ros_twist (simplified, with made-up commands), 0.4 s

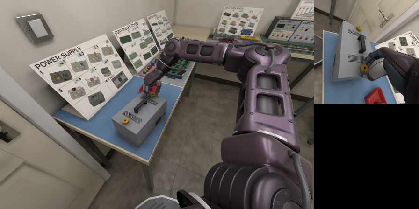R 483 -239 128, 0 -1 -100, 17 99 -1, 17, tips 12 24 104, 20 54 105, 6 54 105, -8 33 52, -17 33 48. Base. Head -31 46. Camera 120 -44 482, 60 -36 -72, -51 -86 0

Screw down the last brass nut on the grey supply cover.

twist: {linear: {x: -0.002, y: 0.000, z: 0.000}, angular: {x: 0.01, y: 0.00, z: -1.77}}
gripper: {position: 0.002}
thumb: {thumb_x: 0.001, thumb_y: 0.003, thumb_z: -0.001}
index: {index_x: 0.001, index_y: -0.002, index_z: 0.000}
middle: {middle_x: -0.002, middle_y: -0.004, middle_z: -0.003}
ring: {ring_x: -0.001, ring_y: 0.000, ring_z: -0.006}
little: {little_x: -0.001, little_y: 0.000, little_z: -0.005}
cmd_vel: {linear: {x: 0.000, y: 0.000}, angular: {z: 0.000}}
head: {pan: 0.00, tilt: 0.00}
